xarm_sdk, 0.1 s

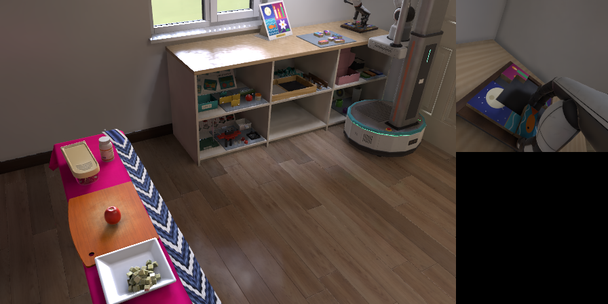R 606 -116 46, 0 0 -100, 9 -100 0, 75, tips 21 18 176, 34 114 178, 9 114 178, -14 60 80, -31 59 72. Base. Camera -2009 2561 1005, 74 -39 -54, -46 -89 1
arm.set_servo_cartesian([606.3, -116.3, 46.3, -179.8, 0.2, 5.1])
arm.set_gripper_position(465)
arm.move_thumb(21.1, 18.0, 176.2)
arm.move_index(33.9, 113.9, 177.8)
arm.move_middle(9.0, 114.1, 178.0)
arm.move_ring(-14.0, 60.0, 79.5)
arm.move_little(-31.0, 59.3, 71.9)
base.move(0.0, 0.0, 0.0)

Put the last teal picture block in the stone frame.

arm.set_servo_cartesian([606.6, -115.6, 45.5, -179.7, -0.5, 5.1])
arm.set_gripper_position(374)
arm.move_thumb(21.1, 21.1, 176.2)
arm.move_index(33.9, 112.9, 177.8)
arm.move_middle(9.0, 112.1, 178.0)
arm.move_ring(-14.2, 60.3, 79.4)
arm.move_little(-30.5, 59.3, 71.8)
